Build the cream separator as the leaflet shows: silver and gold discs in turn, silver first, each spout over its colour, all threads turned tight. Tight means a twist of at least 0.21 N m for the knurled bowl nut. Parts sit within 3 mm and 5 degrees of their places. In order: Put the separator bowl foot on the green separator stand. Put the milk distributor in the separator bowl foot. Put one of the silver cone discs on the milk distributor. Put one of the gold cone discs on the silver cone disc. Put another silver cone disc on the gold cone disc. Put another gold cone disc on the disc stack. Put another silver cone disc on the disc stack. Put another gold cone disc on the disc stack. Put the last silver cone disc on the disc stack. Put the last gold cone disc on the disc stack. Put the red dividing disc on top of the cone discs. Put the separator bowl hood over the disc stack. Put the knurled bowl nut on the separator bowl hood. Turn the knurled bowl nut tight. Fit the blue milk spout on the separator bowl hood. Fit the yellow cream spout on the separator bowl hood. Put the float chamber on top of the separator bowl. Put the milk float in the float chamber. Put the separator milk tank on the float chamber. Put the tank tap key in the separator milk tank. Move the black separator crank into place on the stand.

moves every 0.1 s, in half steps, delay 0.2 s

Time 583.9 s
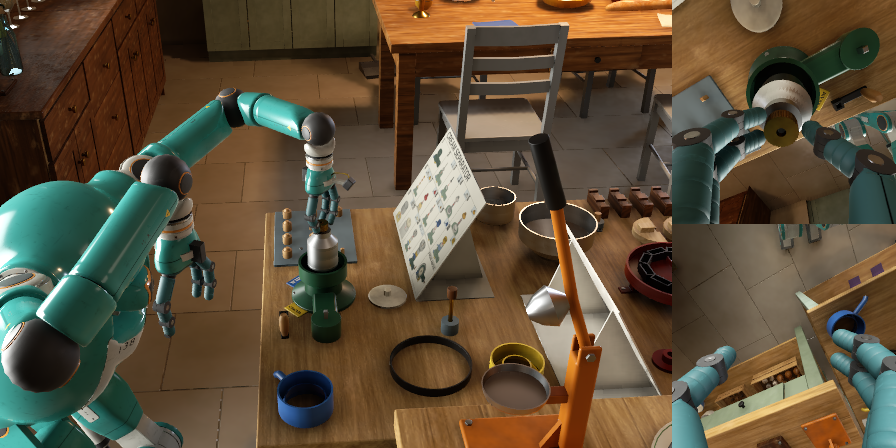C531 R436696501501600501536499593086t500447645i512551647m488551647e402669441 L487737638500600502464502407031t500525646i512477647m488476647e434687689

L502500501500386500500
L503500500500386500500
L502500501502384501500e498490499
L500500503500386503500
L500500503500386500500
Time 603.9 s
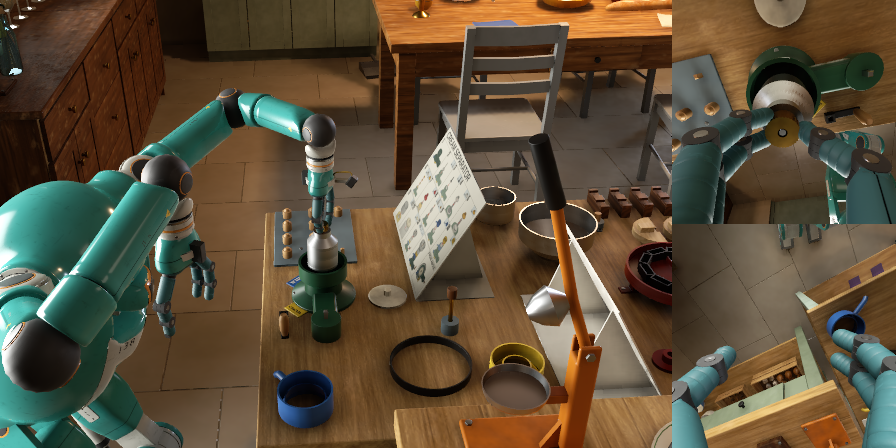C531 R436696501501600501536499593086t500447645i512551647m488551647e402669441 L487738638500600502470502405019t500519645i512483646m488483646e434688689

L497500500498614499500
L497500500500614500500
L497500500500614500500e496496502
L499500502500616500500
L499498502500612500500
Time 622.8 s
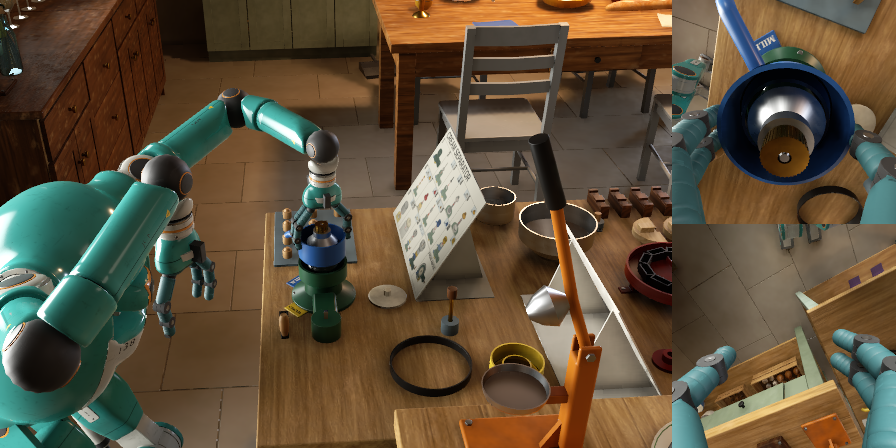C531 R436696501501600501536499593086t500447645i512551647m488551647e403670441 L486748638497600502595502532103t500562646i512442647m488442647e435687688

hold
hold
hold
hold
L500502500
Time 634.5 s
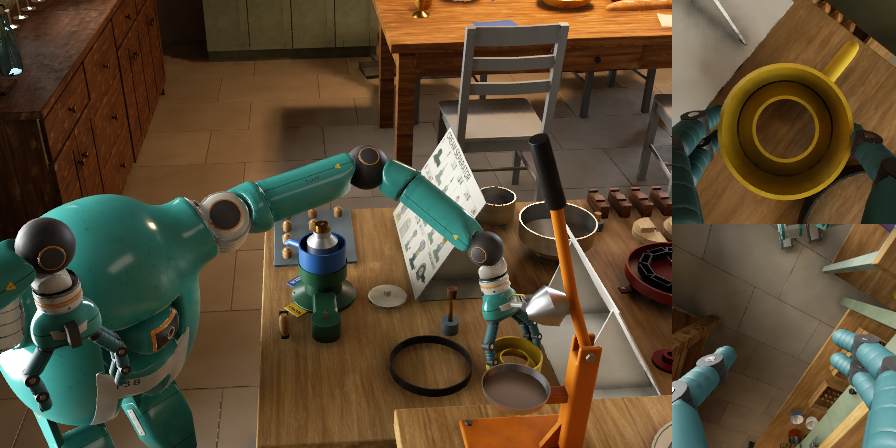C531 R406696457501600500583499555086t500447645i512551647m488551647e344669427 L586772563528591469423502437103t500562646i512442646m488442647e511691618

L408416476500544500500
L402416474499550502500
L399418474499556502500
L399422474499560502500
L399424471499562502500
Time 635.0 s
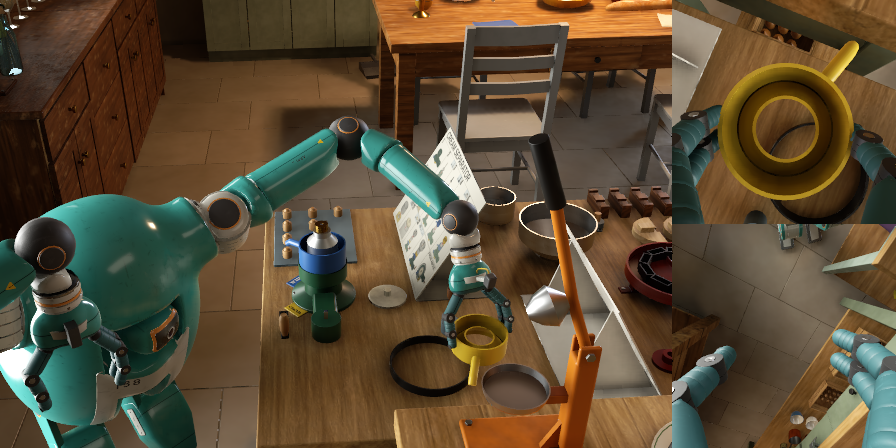C531 R406696457501600500583499555086t500447645i512551647m488551647e344669427 L564752558516591462406502465103t500562646i512442646m488442647e501679628

L396428469500562503500e483492514
L392432468500562503500e491502511
L389438468499558502500
L386440468499556502500
L383444469502552501500
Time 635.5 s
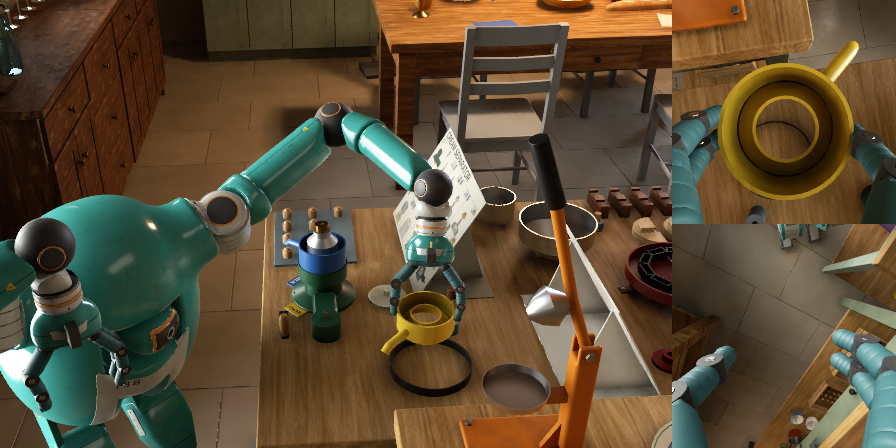C531 R406696456501600500583499555086t500447645i512551647m488551647e344669427 L536733550493591460402501520103t500562646i512442646m488442647e495675633

L383448466500546503500
L392452468500536503500
L405454474499524502500
L426464480499514502500
L452476486
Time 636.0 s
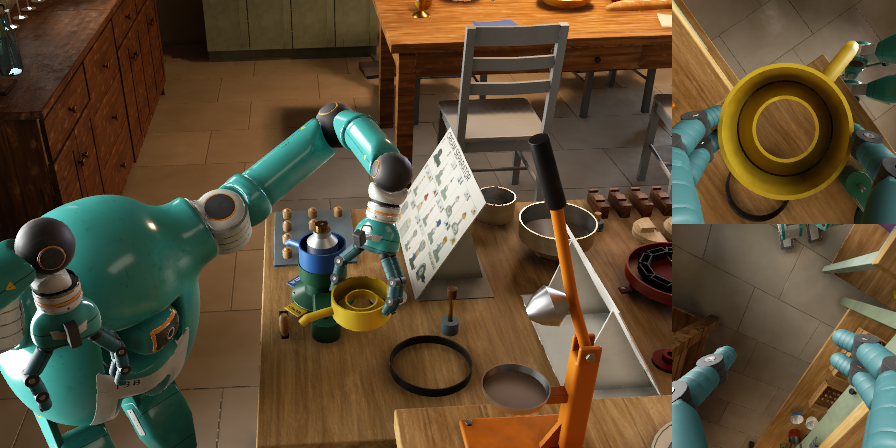C531 R406696456501600500583499555086t500447645i512551647m488551647e344669427 L505719541477592467419501559103t500562646i512442646m488442647e497675631

L475486492
hold
hold
hold
hold
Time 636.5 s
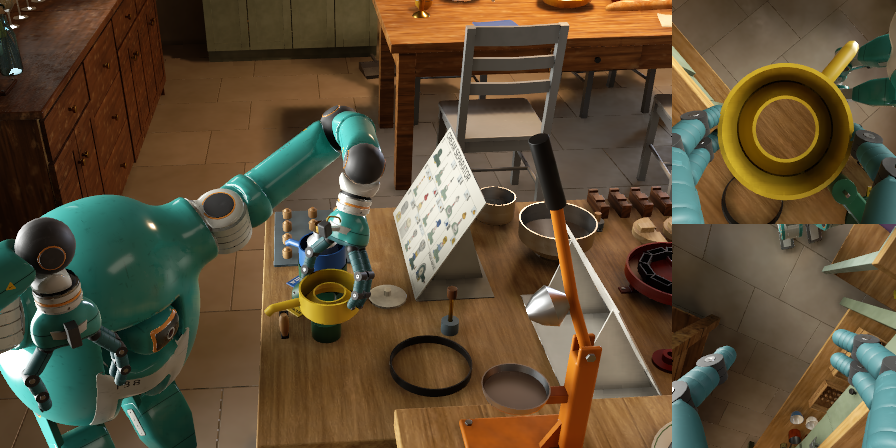C531 R406696457501600500583499555086t500447645i512551647m488551647e344669427 L494713538475591468423501564103t500562646i512442646m488442647e499675629

B497501499
B492502496
B487503493
B482505490
B477506488
Lt500479501i500519501 B473508486
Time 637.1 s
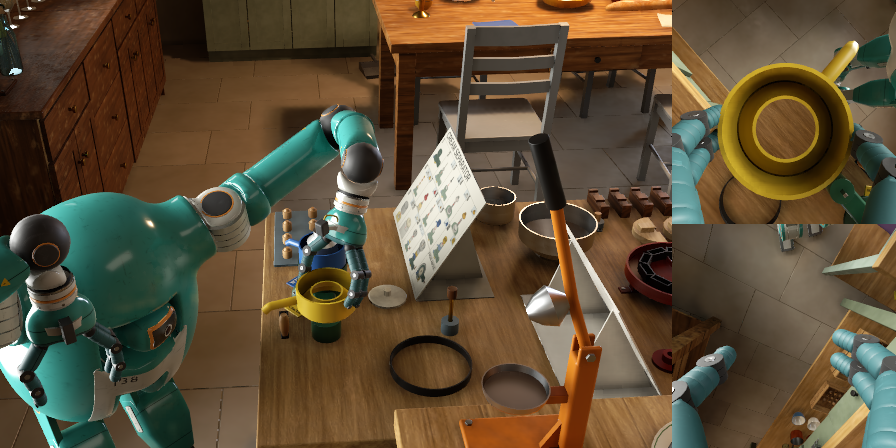C531 R403696460501600500584499554086t500447645i512551647m488551647e341669430 L492714540474591468424501565103t500562646i512442646m488442647e498675631

B468509483
B464510480
B460511478
B456513477
B452514475
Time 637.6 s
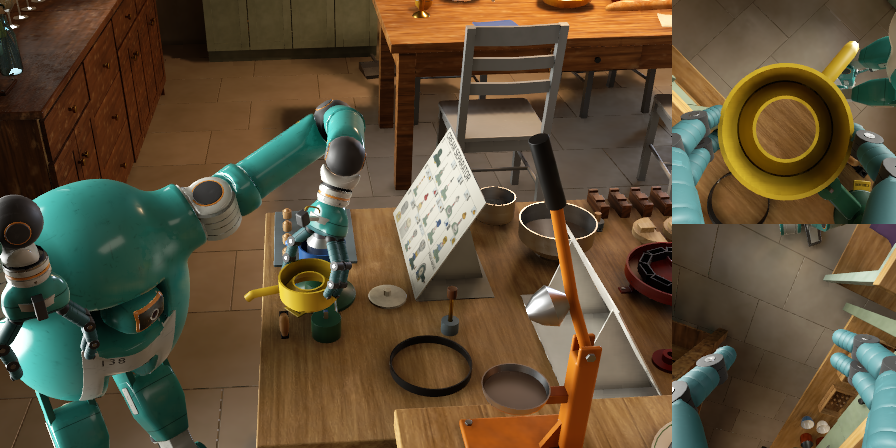C531 R389696474501600500587499549086t500447645i512551647m488551647e327669447 L483714549472591470428501570103t500562645i512442647m488442647e495675638

B448515472
B445516470
B443517469
B440518467
B437519466
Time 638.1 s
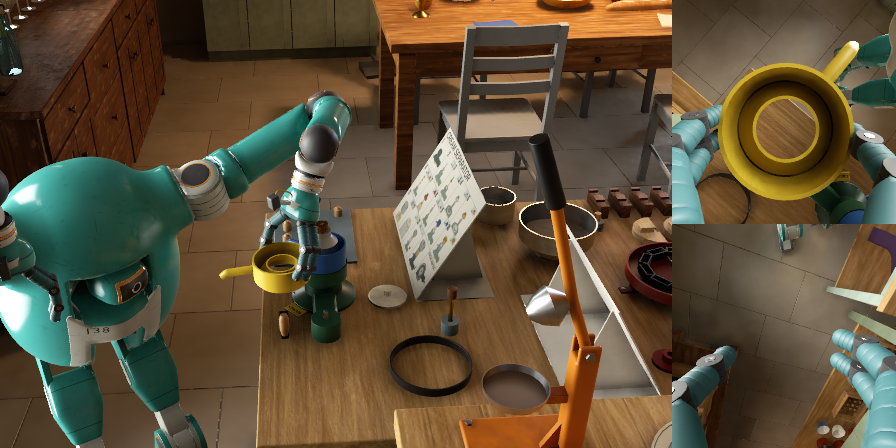C531 R368696499501600500592499540086t500447645i512551647m488551647e305669477 L469713564469591473436501577103t500562645i512442647m488442647e491675651

B434520465
B433520464
B431521463
B429522462
B428522461
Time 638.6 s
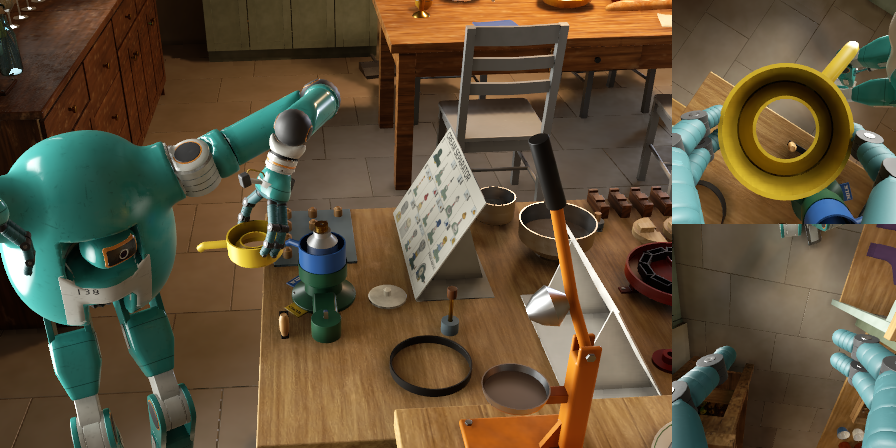C531 R346696535501600500596499527086t500447645i512551647m488551647e280669520 L454713586466591477446501584103t500562645i512442647m488442647e487675669

B428522461
B427522460
B428522460
B428522461
B429521462
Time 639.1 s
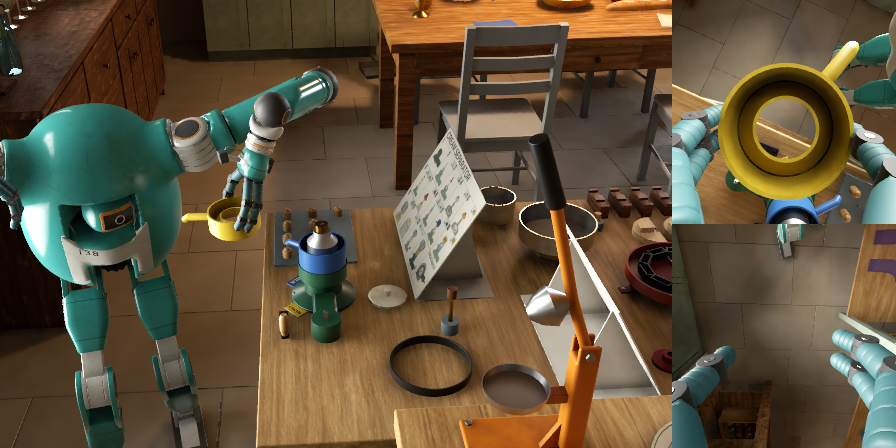C531 R327696577501600500599499513086t500447645i512551647m488551647e260669572 L441714612463591483459501591103t500562645i512442647m488442647e486675689

B429521462
B430521462
B431521463
B434520464
B436519465
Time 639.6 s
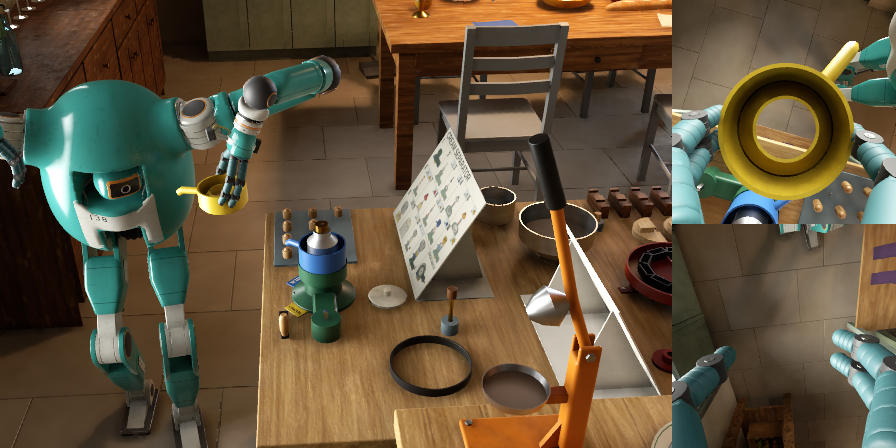C531 R314696621501600499600499499086t500447645i512551647m488551647e247669626 L432713639461591488473501596103t500562645i512442647m488442647e487675709

B439518467
B441518469
B444517470
B447515471
B451514473
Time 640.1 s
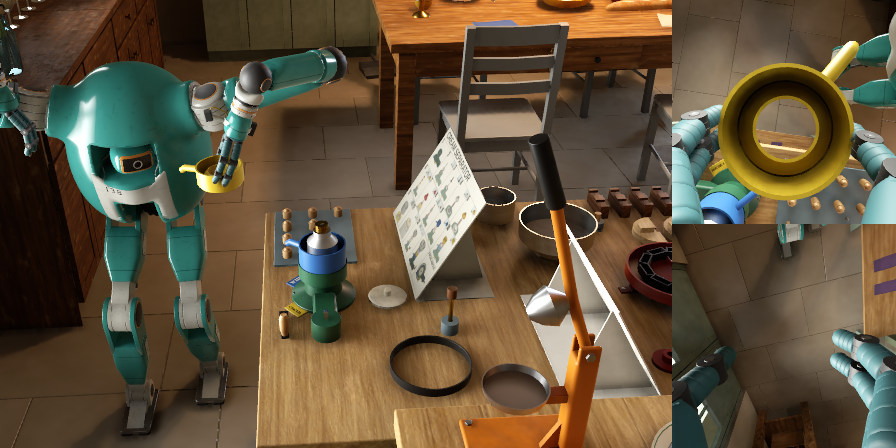C531 R308696661501600499599499486086t500447645i512551647m488551647e242669675 L428713664460591493485501599103t500562645i512443647m488442647e491675727

B455513476
B459512478
B463511480
B467509482
B471508485
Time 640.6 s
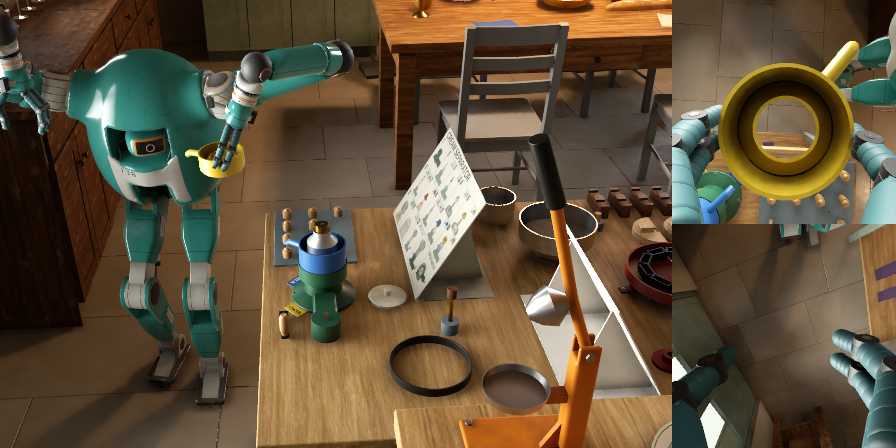C531 R307696690501600499597499477086t500447645i512551647m488551647e243669712 L427714682459591497494501600103t500562645i512443647m488442647e496675740

B476506487
B481505489
B486504492
B490503495
hold
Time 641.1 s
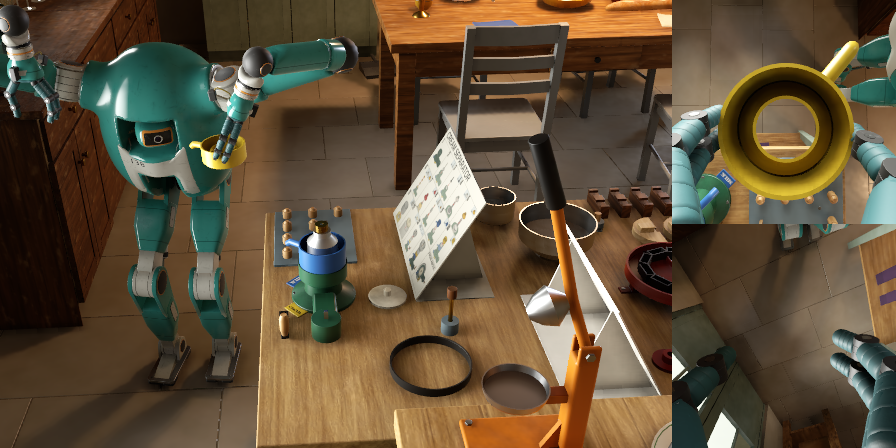C531 R307696706501600499596499472086t500447645i512551647m488551647e244669733 L426713692459591499499501600103t500562645i512443647m488442647e499675747

hold
hold
hold
hold
hold
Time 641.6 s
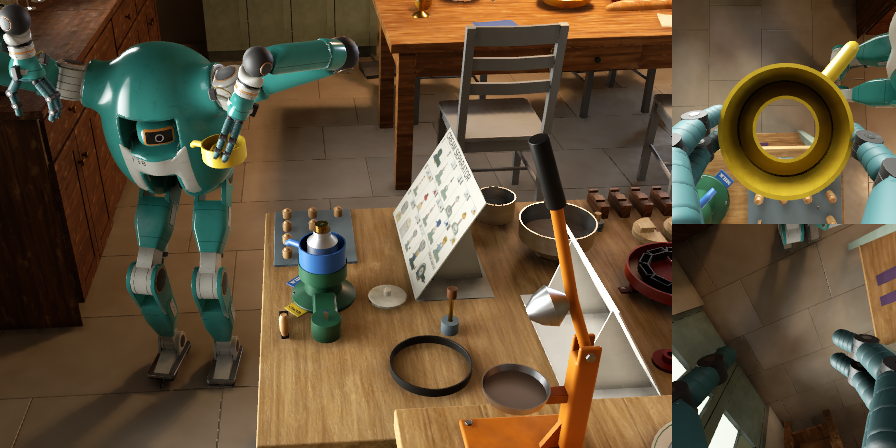C531 R307696708501600499596499472086t500447645i512551647m488551647e245669736 L426714693459591499500501600103t500562645i512443647m488442647e499675748

B500502501
B499505502
B497510505
B495515507
B493521509
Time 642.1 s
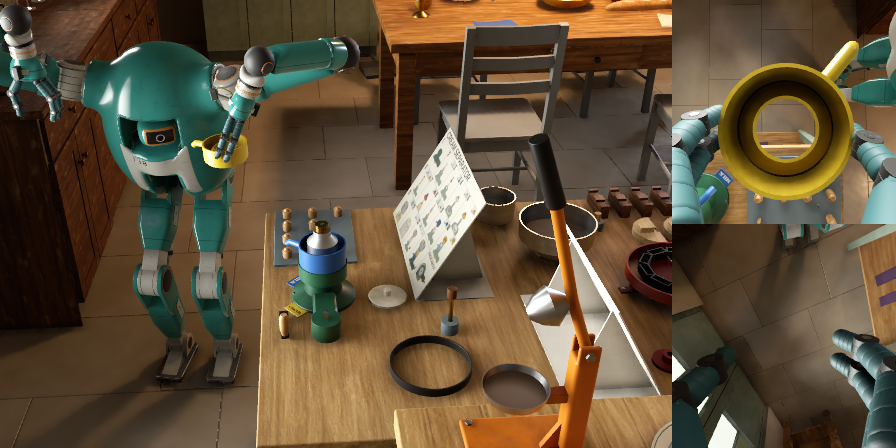C531 R309696708501600499596499472086t500447645i512551647m488551647e246669736 L428714693459591499499501600103t500562645i512443647m488442647e500675748

B492525511
B491528513
B490531514
B489533515
B488535516
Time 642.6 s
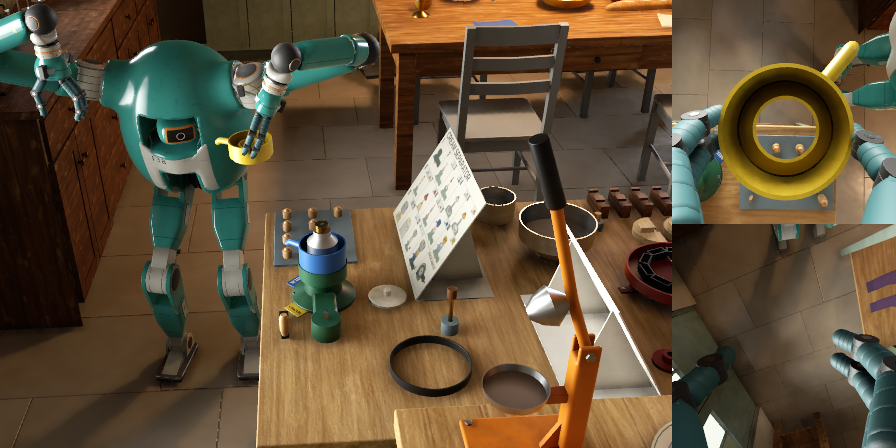C531 R325696708501600499597499476086t500447645i512551647m488551647e260669734 L445714699459591497495501600103t500562645i512443647m488442647e513675755

B488537517
B488538518
B488537518
B488536517
B489535516
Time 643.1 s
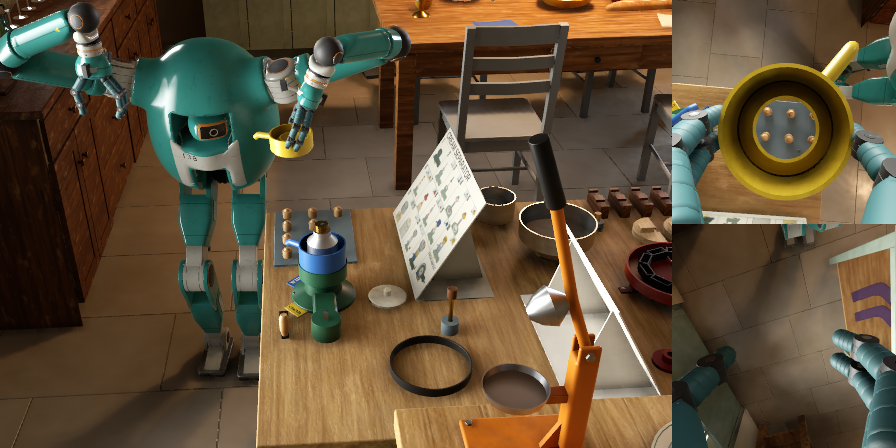C531 R351696710501600499598499482086t500447645i512551647m488551647e283669732 L471714708459591495489501599103t500562645i512443647m488442647e535675769

Li500520501 B490533515
B490531514
B491527512
B493523511
B494519509
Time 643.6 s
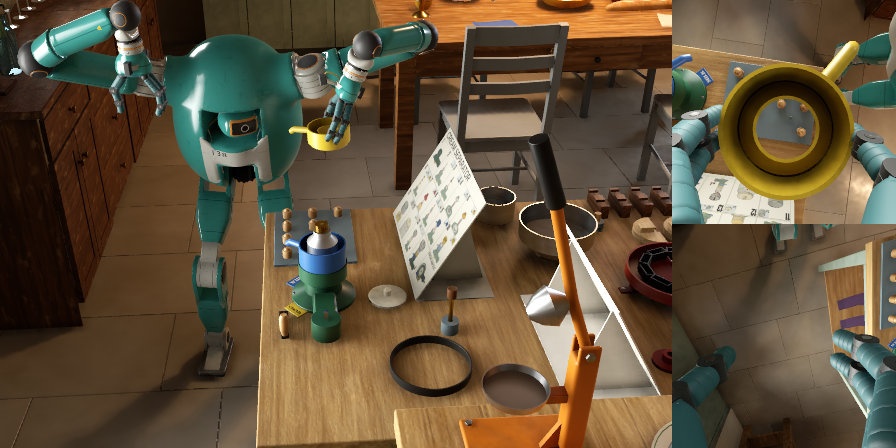C531 R374696713501600499599499488086t500447645i512551647m488551647e306669731 L494714718460591492483501599103t500563645i512443647m488442647e555675782

B495515507
B497510504
hold
hold
hold
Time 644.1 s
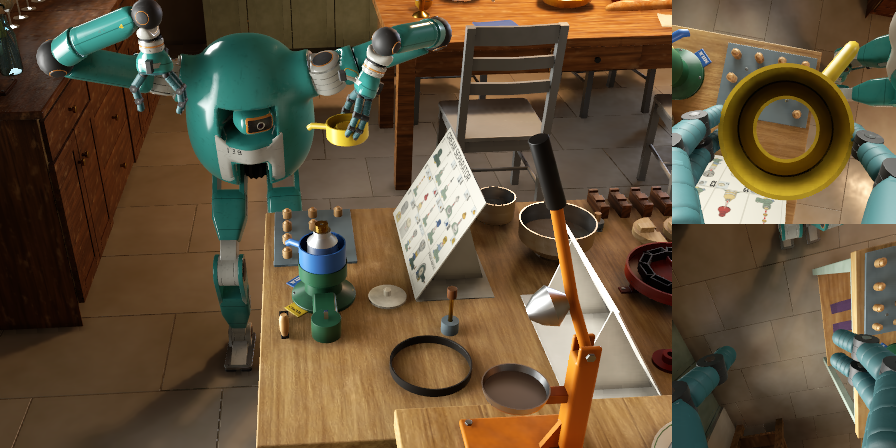C531 R385695715501600499600499490086t500447645i512551647m488551647e317669731 L504714723460591491481501598103t500563645i512443647m488442647e565675790

hold
hold
hold
hold
L496500483500498500500
